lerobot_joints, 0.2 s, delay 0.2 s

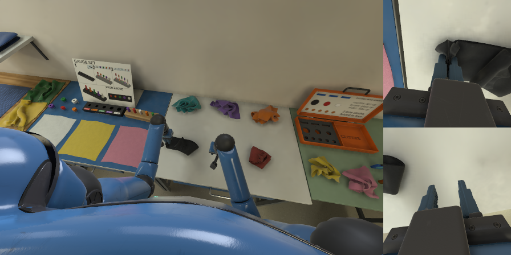R joints -27 -4 118 -6 -104 30, 411 -74 912, 21 0 -98, -9 -100 -2, 39. L joints 5 7 90 5 -96 -5, 478 232 816, 1 -9 -100, 0 -100 9, 8. Torso joints 733. Base. Head 10 58. Camera 97 11 1644, 52 9 -85, 17 -98 0
{"right_j1.pos": -26.6, "right_j2.pos": -3.6, "right_j3.pos": 118.0, "right_j4.pos": -5.5, "right_j5.pos": -103.8, "right_j6.pos": 30.1, "right_grip.pos": 42, "left_j1.pos": 5.2, "left_j2.pos": 6.7, "left_j3.pos": 89.6, "left_j4.pos": 5.0, "left_j5.pos": -96.3, "left_j6.pos": -4.9, "left_grip.pos": 8, "t1.pos": 732.8, "forward.pos": 0.0, "left.pos": 0.0, "turn_left.pos": 0.0, "pan.pos": 10.0, "tilt.pos": 58.0}

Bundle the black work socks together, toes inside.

{"right_j1.pos": -26.5, "right_j2.pos": -3.5, "right_j3.pos": 117.9, "right_j4.pos": -5.5, "right_j5.pos": -103.8, "right_j6.pos": 30.0, "right_grip.pos": 42, "left_j1.pos": 4.8, "left_j2.pos": 6.9, "left_j3.pos": 88.9, "left_j4.pos": 5.1, "left_j5.pos": -96.3, "left_j6.pos": -4.5, "left_grip.pos": 8, "t1.pos": 732.6, "forward.pos": 0.0, "left.pos": 0.1, "turn_left.pos": 0.0, "pan.pos": 10.1, "tilt.pos": 58.0}
